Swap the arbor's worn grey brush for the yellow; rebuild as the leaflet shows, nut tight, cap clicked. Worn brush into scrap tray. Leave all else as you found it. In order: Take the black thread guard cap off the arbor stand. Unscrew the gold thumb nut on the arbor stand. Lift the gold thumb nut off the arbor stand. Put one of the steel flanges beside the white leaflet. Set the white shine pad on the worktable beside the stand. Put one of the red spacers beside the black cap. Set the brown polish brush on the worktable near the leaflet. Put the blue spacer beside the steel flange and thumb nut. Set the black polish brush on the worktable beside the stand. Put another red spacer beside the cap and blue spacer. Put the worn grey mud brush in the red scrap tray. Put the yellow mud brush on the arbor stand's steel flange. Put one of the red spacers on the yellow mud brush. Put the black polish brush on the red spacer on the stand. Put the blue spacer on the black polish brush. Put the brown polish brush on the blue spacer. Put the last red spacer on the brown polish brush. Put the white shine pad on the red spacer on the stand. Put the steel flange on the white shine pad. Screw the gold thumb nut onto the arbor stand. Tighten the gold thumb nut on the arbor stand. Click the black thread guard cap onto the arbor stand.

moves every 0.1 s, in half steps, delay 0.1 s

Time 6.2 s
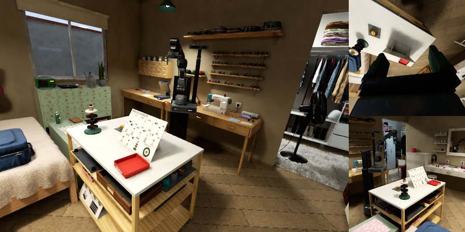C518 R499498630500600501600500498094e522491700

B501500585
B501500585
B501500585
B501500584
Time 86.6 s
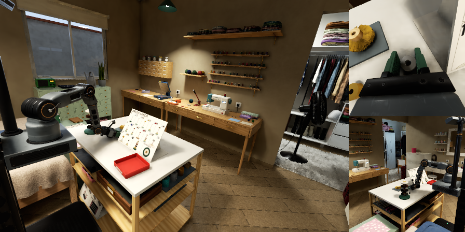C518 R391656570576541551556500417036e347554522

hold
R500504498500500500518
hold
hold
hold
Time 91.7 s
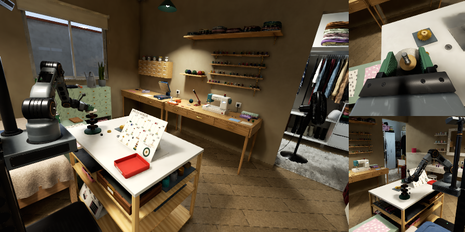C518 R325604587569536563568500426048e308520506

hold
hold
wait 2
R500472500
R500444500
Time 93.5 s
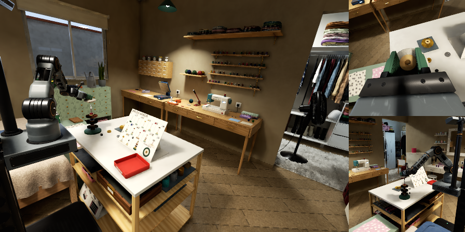C518 R319582596567536564569500428038e310511498

R451534581502490500500
R461560574500488500500
R479582558500488500500
R495596542502490500500
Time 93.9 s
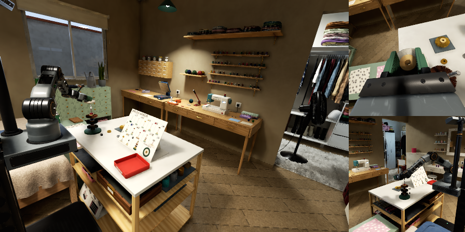C518 R310592613562536569574500433038e304526509

R506602530502490500500
R510604524500490500500
R512606520500490500500
R512606520500492500500
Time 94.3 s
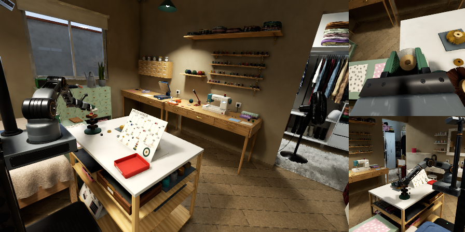C518 R311614619558536573579500438038e304543517

R510606520500492500500
R510606518500492500500
R508602512500494500500
R504594506
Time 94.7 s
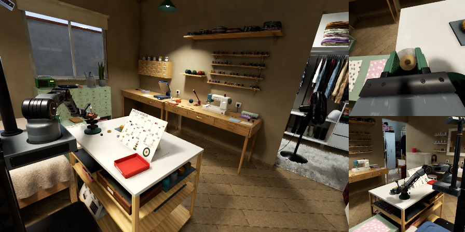C518 R313637623554536576582499442038e305564521

R502568502
R500540500
R500518500
hold
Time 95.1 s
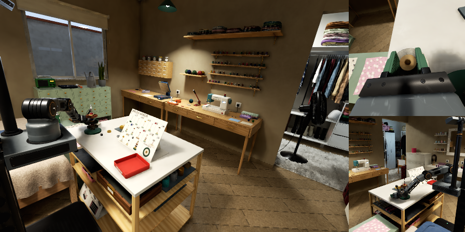C518 R314650624553536577582499443038e306581520

R500502498
hold
R500502498500500500518
hold
hold
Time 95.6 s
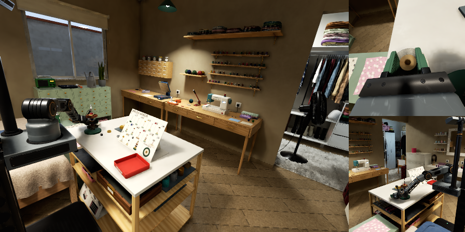C518 R314650624553536577582500443038e306582520

R500502500
hold
hold
hold
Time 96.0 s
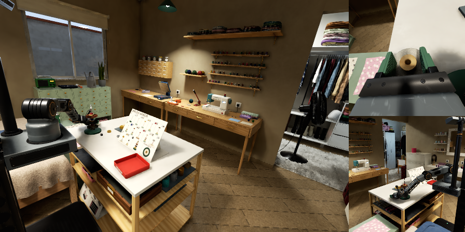C518 R314650624553536577582500443056e306582520

hold
R490476484
R476450466500500500492
R463434450500502502500
R457438437498506502500
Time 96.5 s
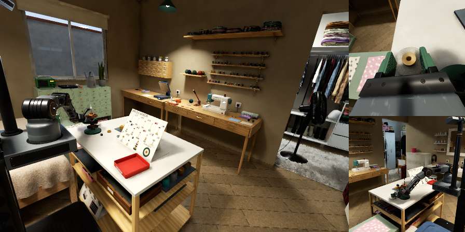C518 R310644619553536577582500443056e304572521

R451438433498508502500
R449440429498510502500
R451440429498510500500
R455440429498510500500
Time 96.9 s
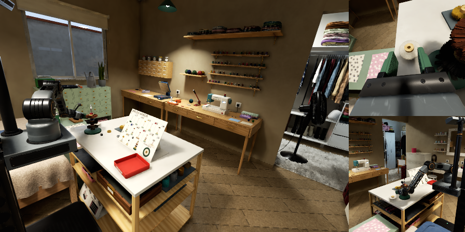C518 R299630604557538573579500439048e296551516

R469436428498510502500
R491432428498512502500
R529434440498512502500
R565442455498512502500
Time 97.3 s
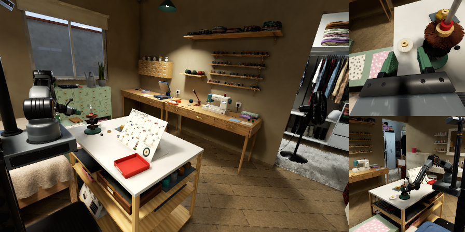C518 R294616588561539569574500433048e292534508

R588454471498512502500
R596466485498510502500
R582474493498508500500
R560482495498506500500
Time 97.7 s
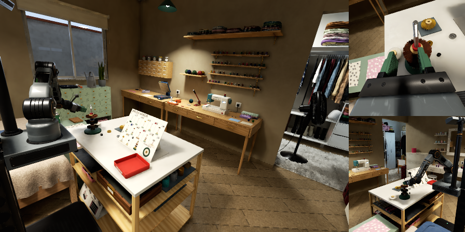C518 R313607582566541563569500428048e301520503

R532490498500504500500
R512496500
hold
hold
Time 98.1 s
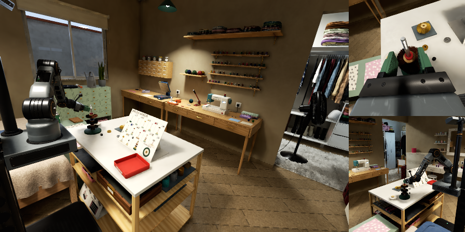C518 R319605582567541562568500426048e305517503

hold
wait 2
R516516512
R530530526
R530536526
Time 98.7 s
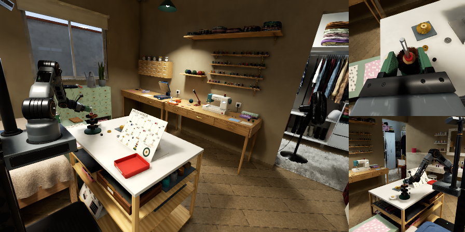C518 R321608584567541562568500426048e306519504

R520532518
R510518508
hold
hold
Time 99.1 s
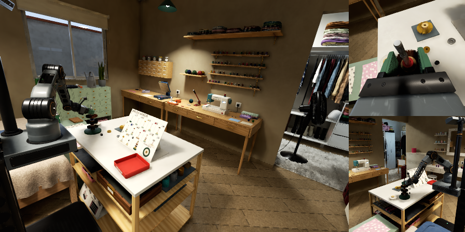C518 R325613587567541562568500426048e307524509

R498500498500500500467
R500500500
hold
hold
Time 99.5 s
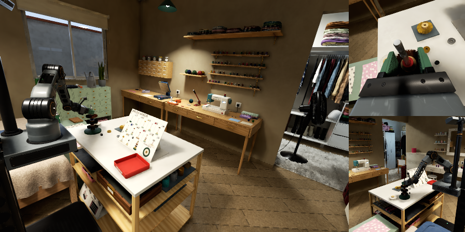C518 R325613587567541562568500426044e307524509

hold
hold
hold
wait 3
R500470500
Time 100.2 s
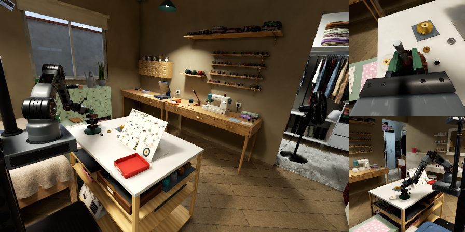C518 R325613587567541562568500426024e307524509

R500438500
R500416498
R500410500
R500422500
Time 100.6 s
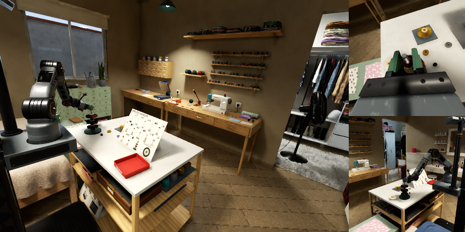C518 R325601587567541562568500426024e309516504

R500442500
R500468500
hold
hold
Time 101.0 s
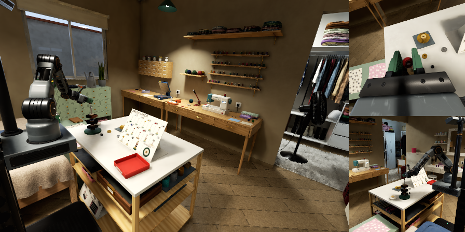C518 R325588587567542562568500426024e311510497

hold
R516500474
R535502446
R547506429
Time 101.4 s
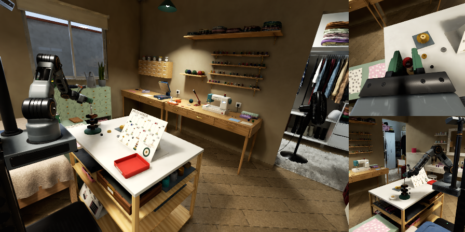C518 R326589585567541562568500426024e312508496

R549518423500500500500
R543544431
R535570444
R526588462
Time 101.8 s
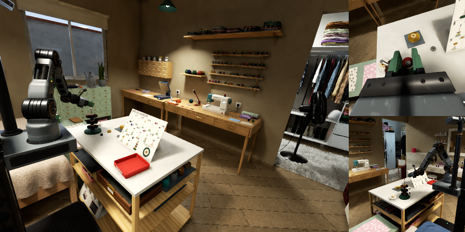C518 R336593569566541562568500427024e316503491

R518596472498498500500
R512600478
R510600482
R510600484
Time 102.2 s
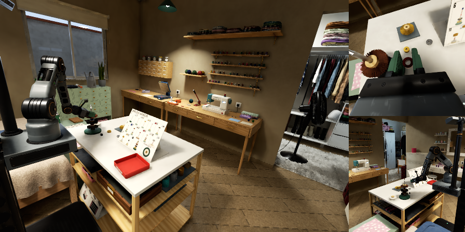C518 R340614562566542562569500427024e314514502

R510600484
R508600484
R508598486
R506594490
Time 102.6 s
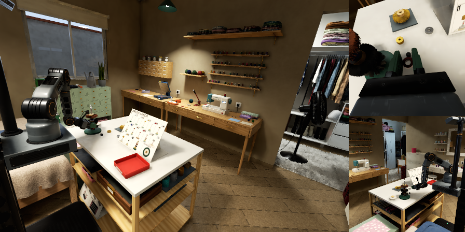C518 R342637558566541562569500427024e312532515

R502584494
R500560498500498500500
R500536500
R500516500
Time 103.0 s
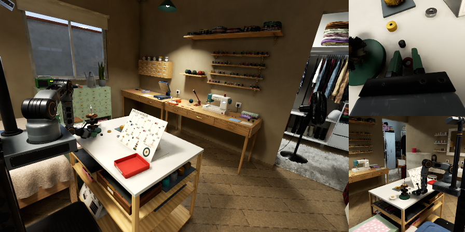C518 R343655557566541563569499428024e311549521

hold
hold
R500506498500500502520
hold
hold
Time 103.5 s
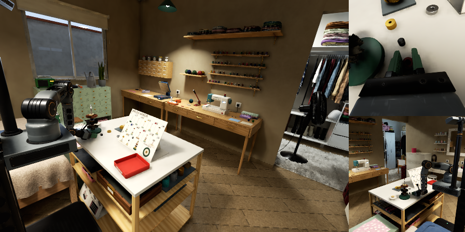C518 R343656557566540563569500428024e311551521

hold
hold
hold
hold
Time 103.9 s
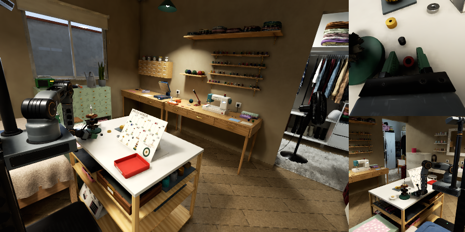C518 R343657557566541563569500428044e310551521

hold
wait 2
R488476488
R472450478498500500516
R452434489
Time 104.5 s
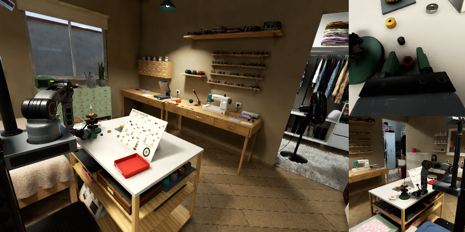C518 R342655556566541563569500428044e309549521

R438430505502502498500
R430428517
R428428521502500498500
R432428525502500498500
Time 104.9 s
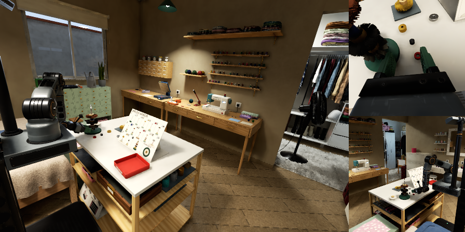C518 R329639556567540563569500427060e301535513

R440428531502502498500
R453424545502502498500
R471424558502502498500
R495430568502500498500
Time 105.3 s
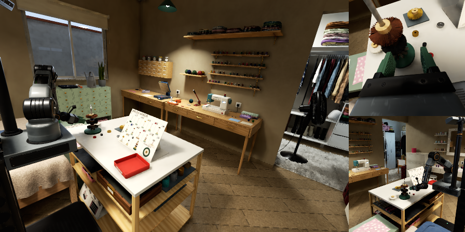C518 R316623564568538563568500427060e297525505

R513440572502500496500
R521456562
R519472544502500500500
R512484524
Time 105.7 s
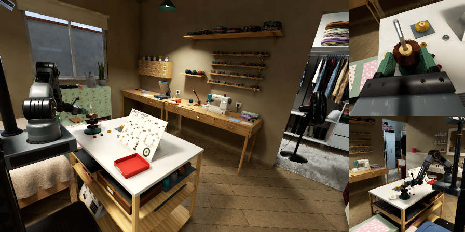C518 R317610579569537563568499426060e302521504

R504494508
R502500502
hold
hold
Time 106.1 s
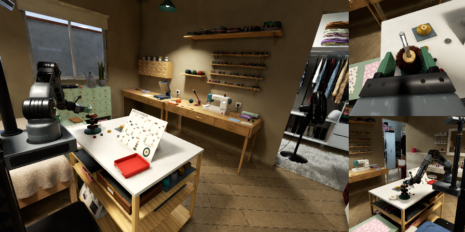C518 R319608582569536563568500426060e304521505

hold
hold
R516516512
R530530526
R530536526
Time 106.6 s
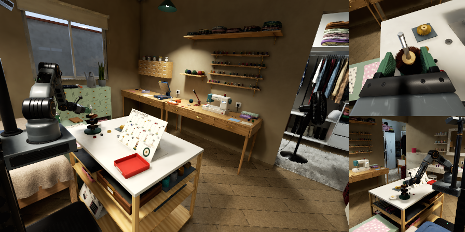C518 R321611584569536563568500426060e304522506

R520532518
R510518508
R504506502
hold
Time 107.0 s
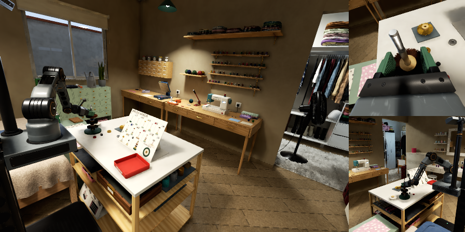C518 R325616587569536563568500426060e306527511

R500500500500500500470
hold
hold
hold
hold
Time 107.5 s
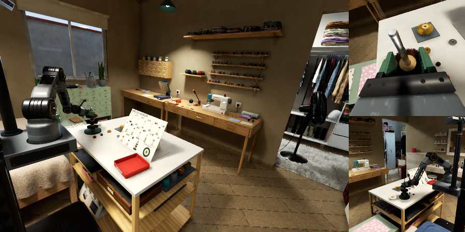C518 R325616587569536563568500426048e306528511

hold
hold
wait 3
R500472498
R500442498
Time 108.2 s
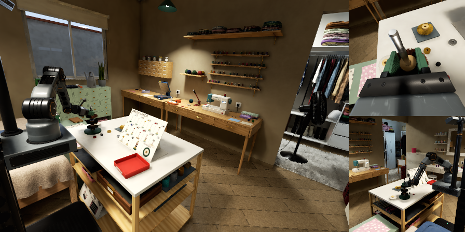C518 R325616587569536563568500426038e306527511

R500420498
R500410500
R500404500
R500408498
